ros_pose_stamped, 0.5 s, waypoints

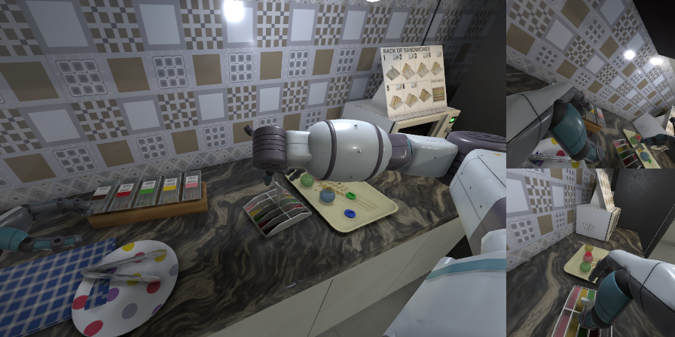R 585 -437 172, 39 -5 -92, -11 -99 0, 70, tips 21 13 153, 30 103 155, 5 104 154. L 658 106 229, -19 -93 -30, -98 20 0, 82, tips 21 -7 153, 30 -109 155, 6 -109 154. Base. Head -34 35. Camera 176 -50 595, 68 -46 -57, -56 -83 0
right_pose: {position: {x: 0.5846, y: -0.4375, z: 0.1720}, orientation: {x: 0.978, y: -0.052, z: 0.201, w: 0.013}}
right_gripper: {position: 0.0701}
right_thumb: {thumb_x: 0.0208, thumb_y: 0.0128, thumb_z: 0.1530}
right_index: {index_x: 0.0299, index_y: 0.1030, index_z: 0.1545}
right_middle: {middle_x: 0.0054, middle_y: 0.1036, middle_z: 0.1544}
left_pose: {position: {x: 0.6582, y: 0.1064, z: 0.2285}, orientation: {x: 0.511, y: -0.625, z: 0.374, w: 0.456}}
left_gripper: {position: 0.0815}
left_thumb: {thumb_x: 0.0215, thumb_y: -0.0071, thumb_z: 0.1534}
left_index: {index_x: 0.0298, index_y: -0.1090, index_z: 0.1548}
left_middle: {middle_x: 0.0059, middle_y: -0.1091, middle_z: 0.1544}
base: {forward: 0.0000, left: 0.0000, turn_left: 0.000}
head: {pan: -0.598, tilt: 0.607}

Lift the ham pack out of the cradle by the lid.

right_pose: {position: {x: 0.5848, y: -0.4375, z: 0.1880}, orientation: {x: 0.978, y: -0.052, z: 0.199, w: 0.012}}
right_gripper: {position: 0.0707}
right_thumb: {thumb_x: 0.0209, thumb_y: 0.0126, thumb_z: 0.1530}
right_index: {index_x: 0.0300, index_y: 0.1032, index_z: 0.1545}
right_middle: {middle_x: 0.0055, middle_y: 0.1035, middle_z: 0.1544}
left_pose: {position: {x: 0.6581, y: 0.1066, z: 0.2280}, orientation: {x: 0.511, y: -0.625, z: 0.374, w: 0.456}}
left_gripper: {position: 0.0818}
left_thumb: {thumb_x: 0.0217, thumb_y: -0.0066, thumb_z: 0.1535}
left_index: {index_x: 0.0297, index_y: -0.1091, index_z: 0.1550}
base: {forward: 0.0000, left: -0.0001, turn_left: 0.000}
